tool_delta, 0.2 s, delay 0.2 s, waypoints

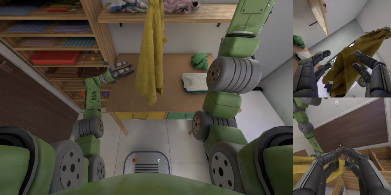R 29 45 363, -95 30 -11, -31 -91 25, 0, tips 18 -4 146, 18 5 147, -18 8 145, -18 -9 145. L -97 409 462, 91 -38 16, -21 -76 -61, 58, tips 19 37 146, 18 -37 147, -18 -37 147, -18 36 146. Base. Head 0 57. Camera 1506, 0 84 54, 100 0 0

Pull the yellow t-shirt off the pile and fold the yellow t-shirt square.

R518504512500500500500t500525484i500463474m500468479r500533479 L489515487491513479501t500499500i500500500m500500500r500501500 B500500500
